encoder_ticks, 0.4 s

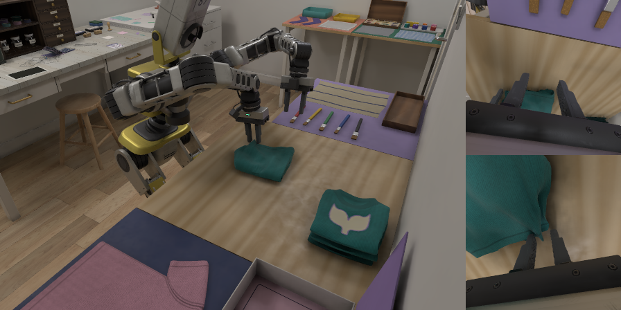R joints 118 -11 -107 101 -74 66 6, 303 120 24, 14 2 -99, -98 -16 -14, 25. L joints 137 79 -124 122 -69 80 138, 362 280 101, 14 -28 -95, 99 14 10, 48. Torso joints 241. Base. Camera 909 -738 660, -53 64 -56, 77 64 1
3392,1924,828,3193,1212,2794,2118,25,3611,2951,643,3438,1262,2961,3622,48,241,0,0,2048

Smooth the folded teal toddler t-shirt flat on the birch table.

3392,1924,828,3193,1212,2794,2118,19,3611,2951,643,3438,1262,2961,3622,48,241,0,0,2048
